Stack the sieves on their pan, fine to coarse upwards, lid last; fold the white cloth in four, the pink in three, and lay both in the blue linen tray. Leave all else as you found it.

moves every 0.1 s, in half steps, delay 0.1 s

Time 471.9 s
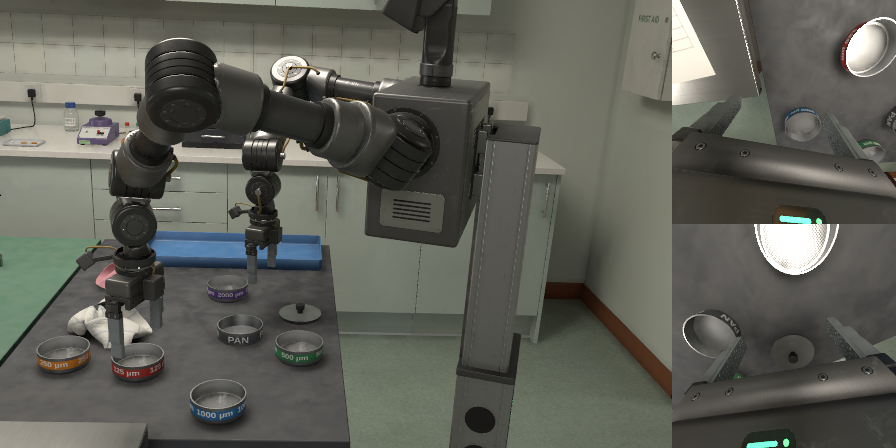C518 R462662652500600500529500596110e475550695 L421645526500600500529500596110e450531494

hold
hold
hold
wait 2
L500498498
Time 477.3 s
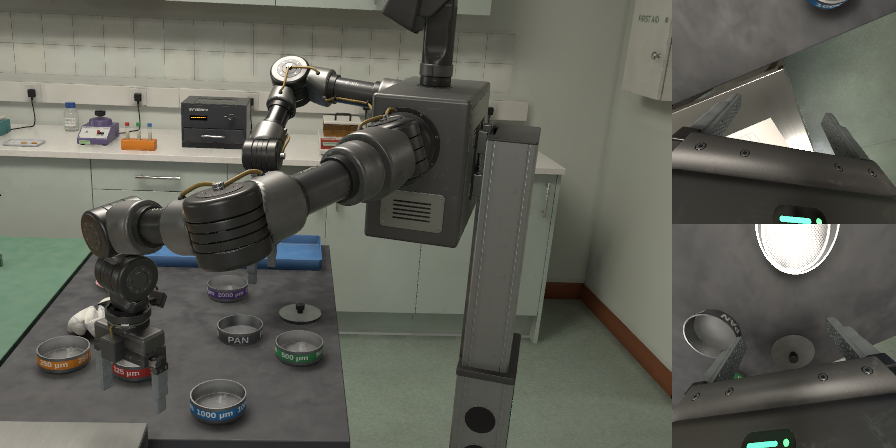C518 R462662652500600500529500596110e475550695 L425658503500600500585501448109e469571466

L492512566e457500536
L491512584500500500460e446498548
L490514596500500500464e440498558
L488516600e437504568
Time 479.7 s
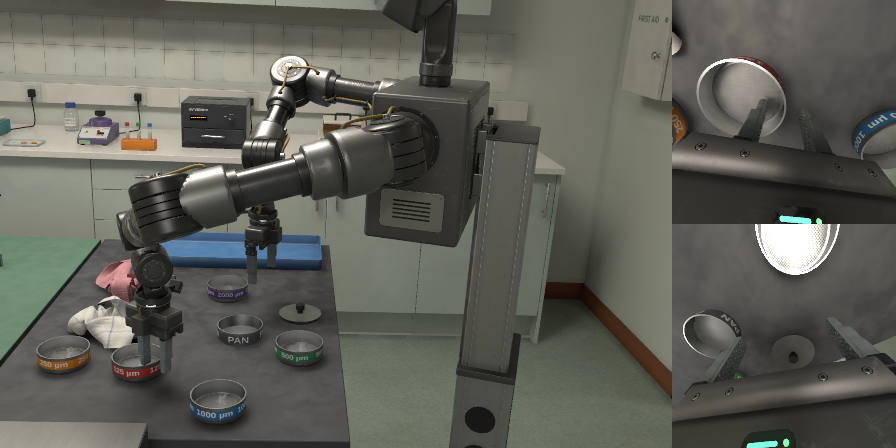C518 R462662652500600500529500596110e475550695 L418680565500600500586500448044e438581515

L502504500
hold
L500500500500500500460
L500498500500500500460
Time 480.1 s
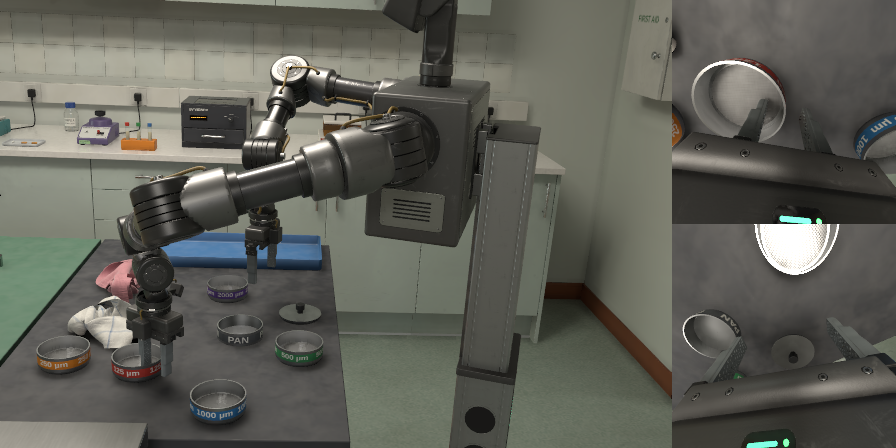C518 R462662652500600500529500596110e475550695 L418681565500600500586500448044e438582515

L500498500500500500460
L500500500500500500461
L500500500
hold
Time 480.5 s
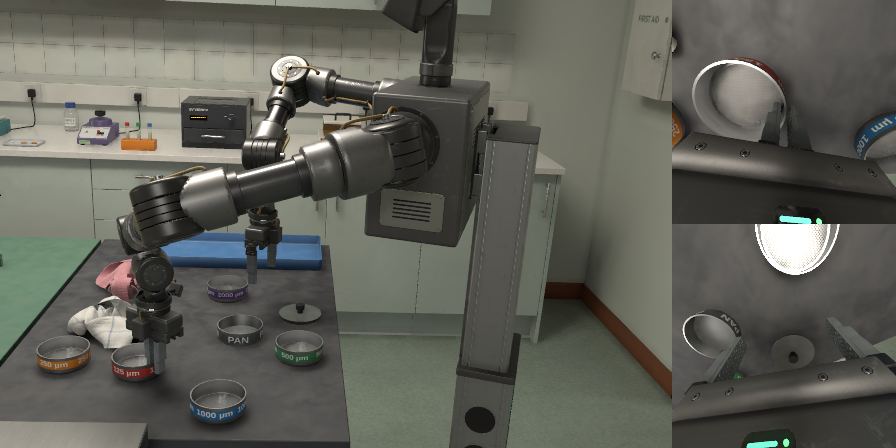C518 R462662652500600500529500596110e475550695 L418681565500600500586500448003e438582516

L500498500
L500488500
L500474502
L502452502
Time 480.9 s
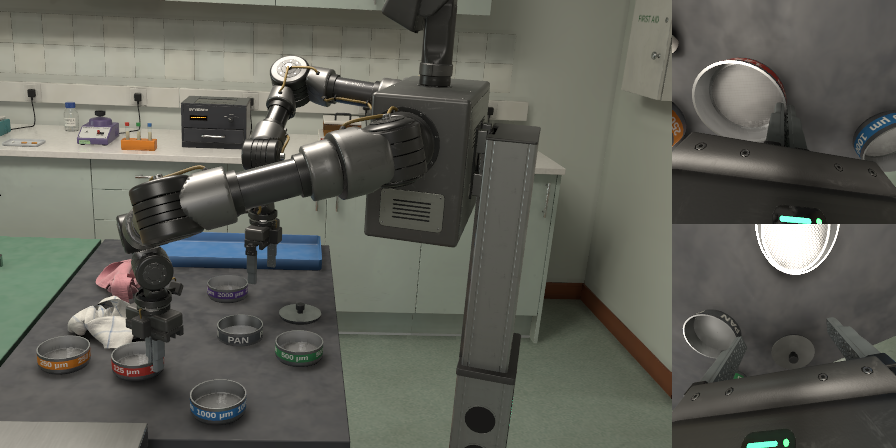C518 R462662652500600500529500596110e475550695 L418679565500600500585500448002e438581515

L508436506
L521432521
L539444537e487458520
L556462554e482458541
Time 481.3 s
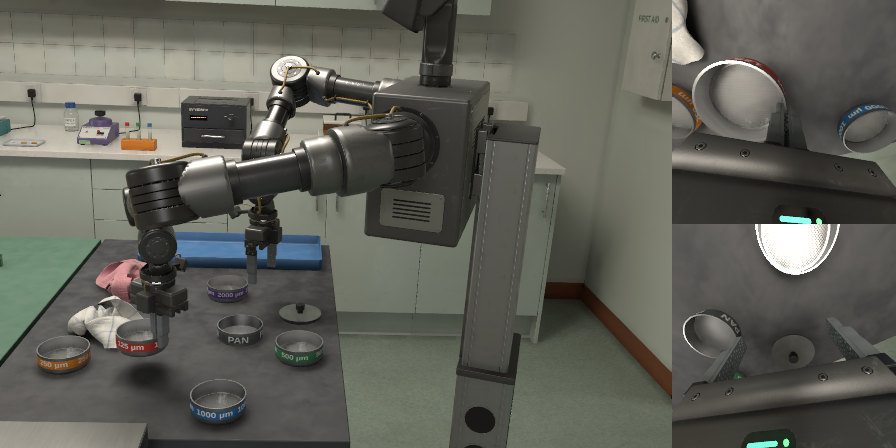C518 R462662652500600500529500596110e475550695 L423666569500600500586501448002e436573515

L568474569e482468559
L575484575e483478569
L575492573e487490574
L575496571e491494584
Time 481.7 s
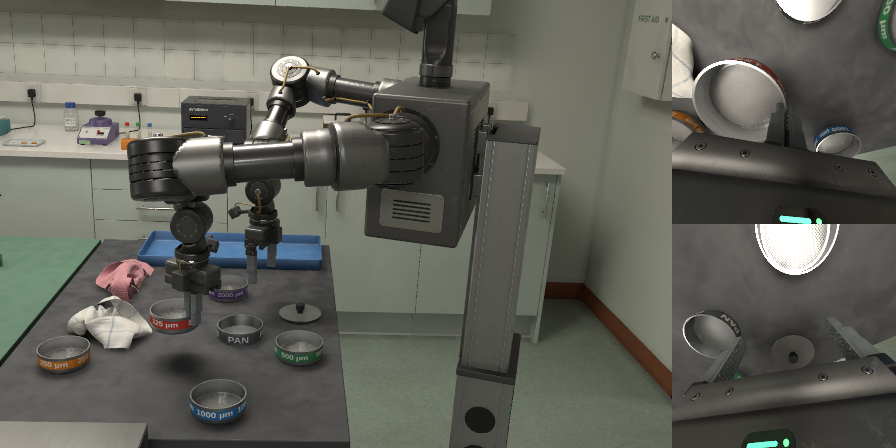C518 R462662652500600500529500596110e475550695 L438662584500600500586500448002e433568530

L575502571e495492594
L575508573e499500594
L571514571
L564518562
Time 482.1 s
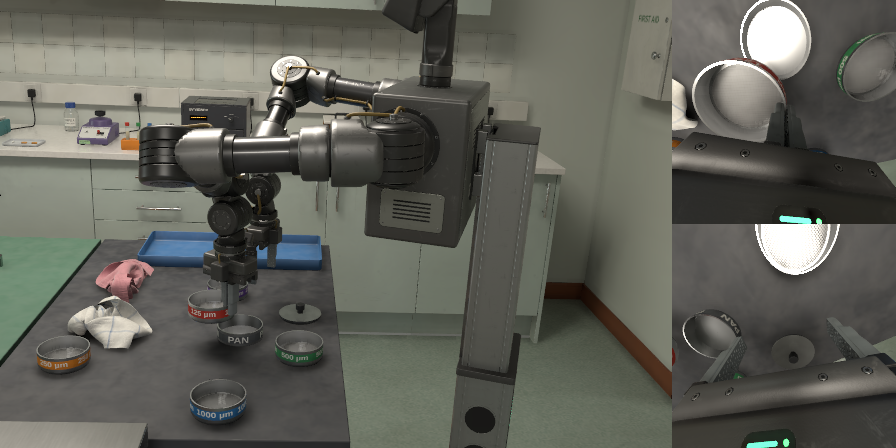C518 R462662652500600500529500596110e475550695 L455664600500600500586500448002e433568550

L554520552
L539516535
L523512521
L510504508
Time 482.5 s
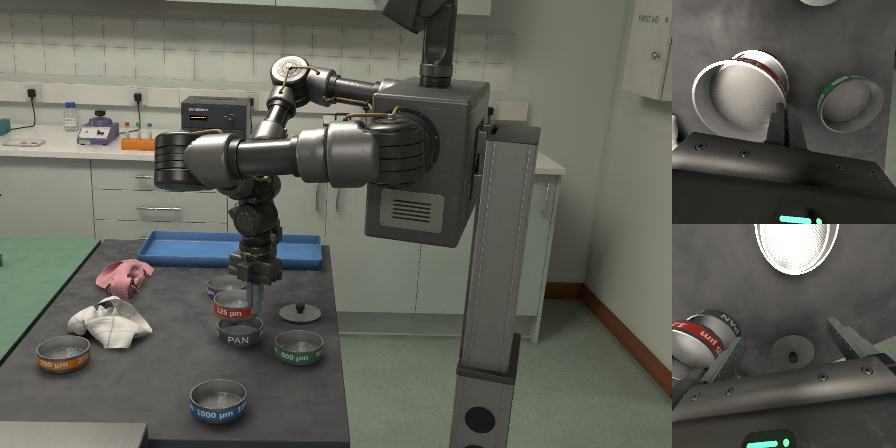C518 R462662652500600500529500596110e475550695 L463667608500600500586500448002e435573561

hold
hold
L500500500
hold
L500510500
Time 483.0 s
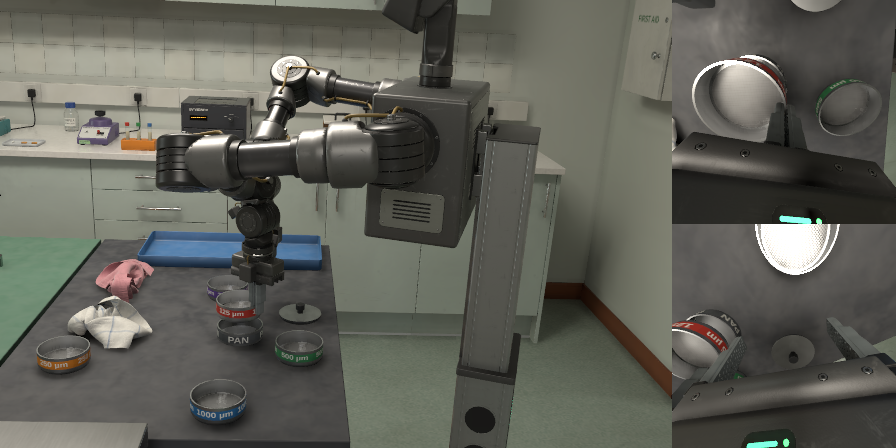C518 R462662652500600500529500596110e475550695 L464667608500600500586500448002e435573561

L502520500
L502526498
L500528500
L500526500
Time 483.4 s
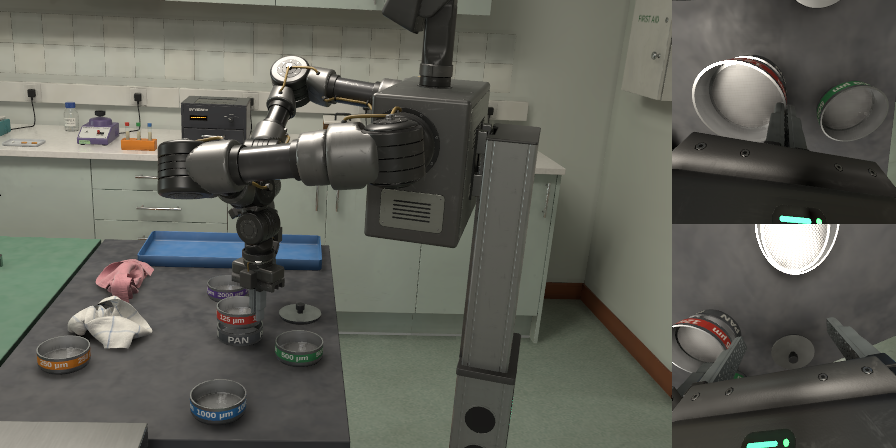C518 R462662652500600500529500596110e475550695 L464673608500600500585500448002e436578561

L502522500500500500533
L502512500
hold
L500500500
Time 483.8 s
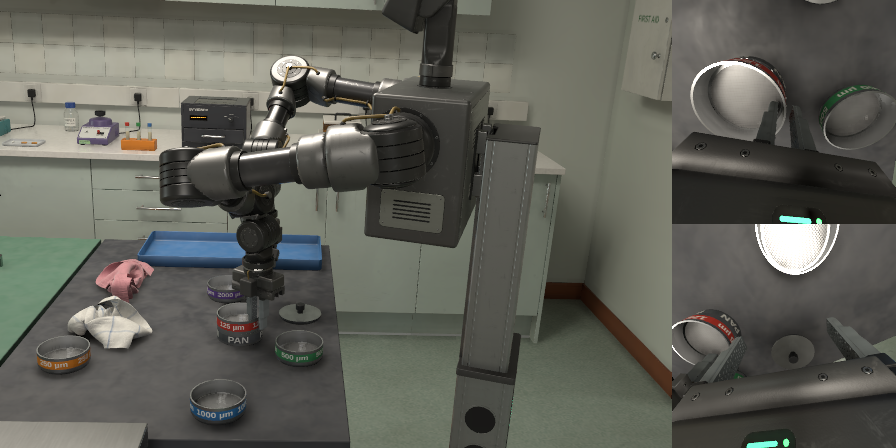C518 R462662652500600500529500596110e475550695 L464676608500600500585500448032e437580561

hold
hold
L500498500
L500488500
L500474500
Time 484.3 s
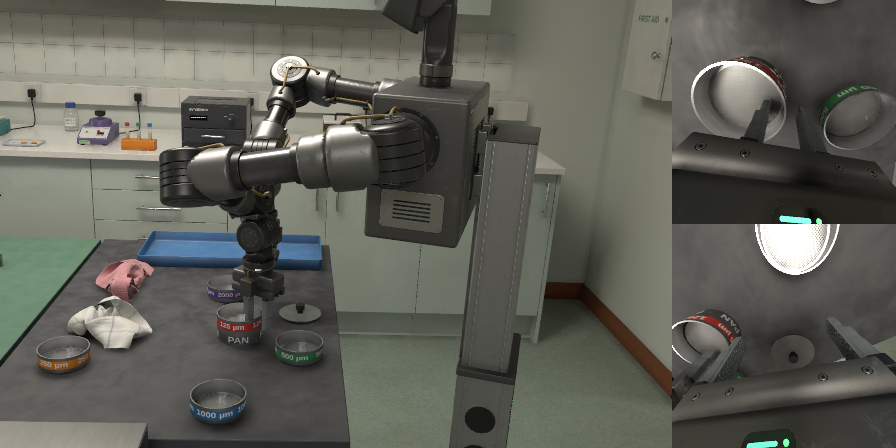C518 R462662652500600500529500596110e475550695 L464675608500600500586500448035e436580561

L498452498
L490436496500500500509e490432500
L470444487500498500500
L449462478500496500500
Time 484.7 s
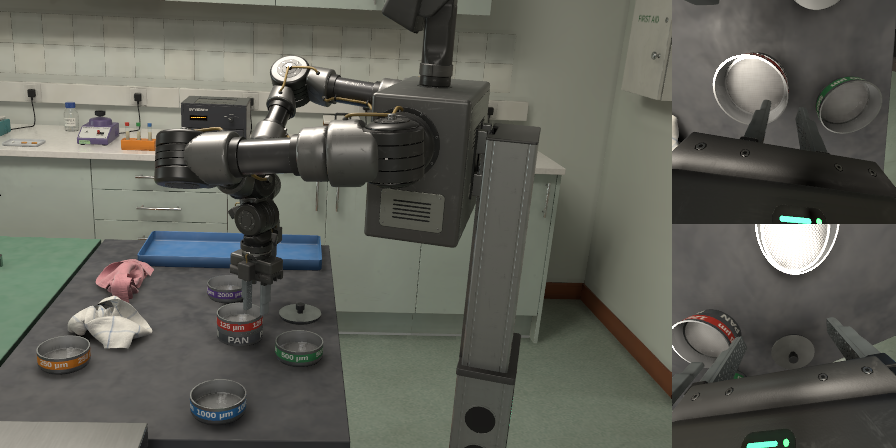C518 R462662652500600500529500596110e475550695 L461664607500600500586500449035e434568559

L425482467500494500500
L409496459500492500500
L402500454500490500500
L402500456500490500500
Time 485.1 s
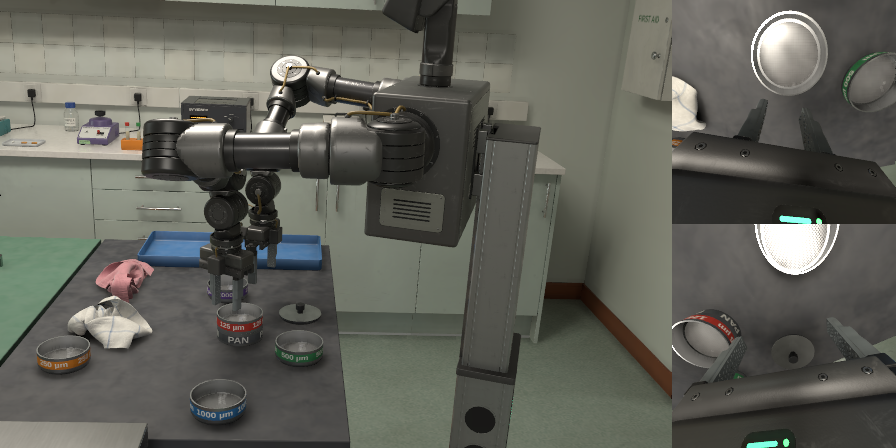C518 R462662652500600500529500596110e475550695 L442661599500600500589500454044e432565546

L403502458500492500500e497490460
L400506456500492500500e499490466
L401508458500490502500
L402510456500490502500
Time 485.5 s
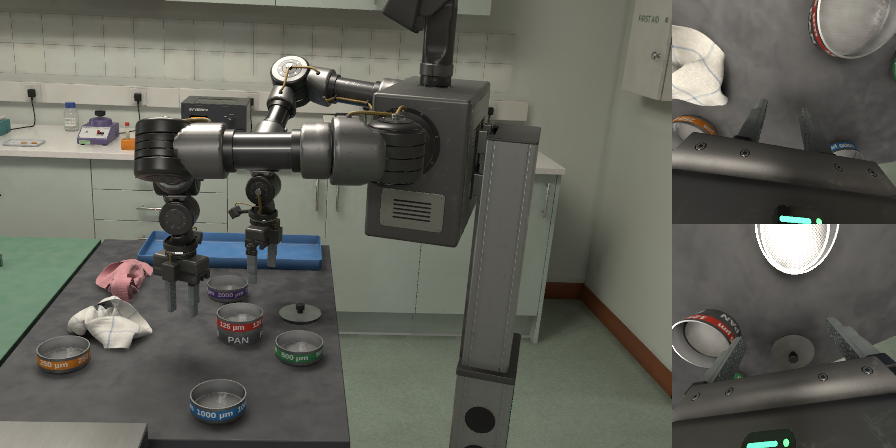C518 R462662652500600500529500596110e475550695 L423662591501600500591500459044e432563539

L402514456500492500500
L402516456500492500500
L401516458500490502500
L403516458500490502500
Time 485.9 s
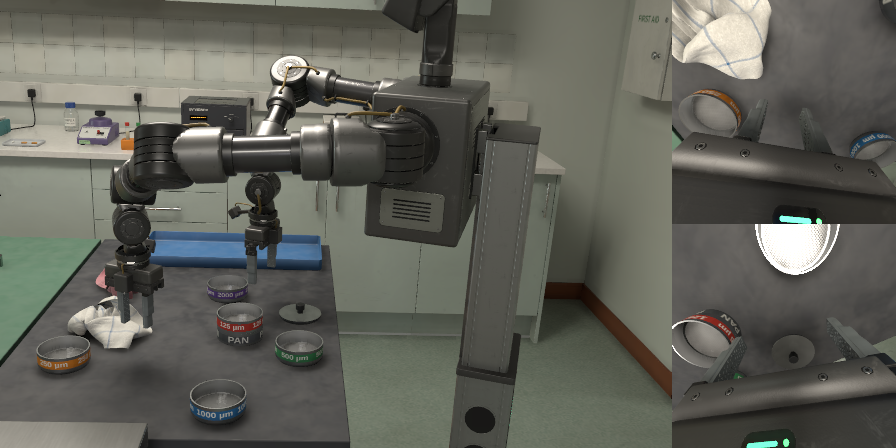C518 R462662652500600500529500596110e475550695 L399666580501600500594499466044e432566539

L411514463500492502500
L425512467498494502500
L447510478498496500500
L466506489500496502500
